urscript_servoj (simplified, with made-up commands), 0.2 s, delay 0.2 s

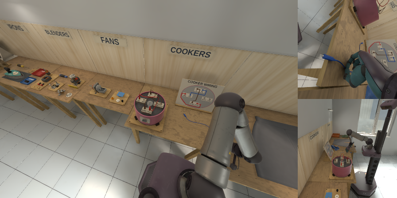R joints 2 71 -49 111 -80 -86 -17, 419 -156 2, 37 -7 -93, 20 98 0, 0, tips 18 40 107, 20 52 108, 6 45 63, -10 42 57, -22 41 51. Torso joints 695. Base. Camera 10 187 795, 55 28 -78, 45 -89 0
servoj([0.0295, 1.2424, -0.8570, 1.9405, -1.3941, -1.4975, -0.2900])
rq_move(255)
set_thumb([0.018, 0.040, 0.107])
set_index([0.020, 0.052, 0.108])
set_middle([0.006, 0.045, 0.063])
set_ring([-0.010, 0.042, 0.057])
set_little([-0.022, 0.041, 0.051])
set_torso([0.695])
set_base([0.000, 0.000, 0.0000])

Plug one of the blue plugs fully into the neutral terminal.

servoj([0.0185, 1.2387, -0.8528, 1.9253, -1.3894, -1.4873, -0.2660])
set_thumb([0.018, 0.045, 0.104])
set_index([0.020, 0.046, 0.105])
set_ring([-0.010, 0.043, 0.057])
set_little([-0.021, 0.041, 0.052])
